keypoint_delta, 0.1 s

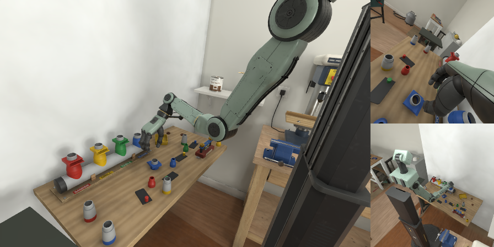R -123 482 801, -1 100 0, -71 -1 -71, 47, tips 20 23 148, 31 89 150, 8 90 149, -14 49 80. Base. Camera 610, 4 38 92, 99 -10 0

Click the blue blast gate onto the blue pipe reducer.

R508513498497500509506500489t500500500i500501500m500500500r500500500
